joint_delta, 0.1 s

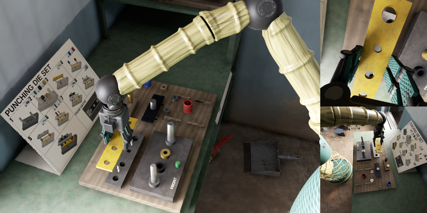R joints 138 15 39 92 -40 -65 -51, 779 -49 131, 1 0 -100, -100 -6 -1, 56. Torso joints 493. Camera 354 596 1080, 27 -64 -72, -93 -37 -1

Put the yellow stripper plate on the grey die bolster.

R549519499561510500518488
